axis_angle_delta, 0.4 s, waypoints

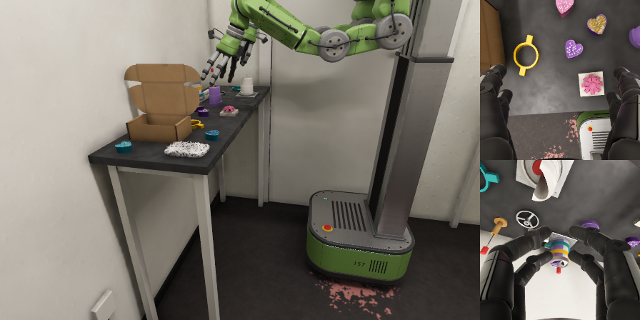R 600 -82 973, 37 12 -92, -41 91 -5, 21, tips 18 -18 147, 18 19 147, -18 18 147, -18 -18 146. L 599 251 951, 42 5 -91, -14 -98 -11, 126, tips 18 74 147, 18 -74 147, -18 -74 147, -18 74 147. Base. Camera 274 1233 1115, 22 -87 -43, -97 -24 -3

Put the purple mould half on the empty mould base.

right position: 5.1 11.6 -0.4; rotation: -0.36 0.59 0.72 25.8; gripper: 2.2; thumb: 0.0 0.0 0.0; index: 0.0 0.1 -0.1; middle: 0.0 0.0 0.0; ring: 0.0 0.0 0.0
left position: 0.0 0.1 0.0; rotation: -0.76 0.63 -0.17 0.1
base: 0.0 0.0 0.0
